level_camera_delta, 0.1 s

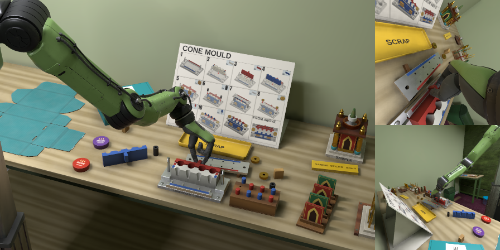R 47 1123 1399, -10 92 -38, 100 9 -4, 0, tips 21 37 124, 16 58 125, 6 45 63, -10 43 56. Base. Camera 1180, 0 57 82, 100 -1 0

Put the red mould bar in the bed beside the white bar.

R500501499500500500503t500497500i500502500r500500500
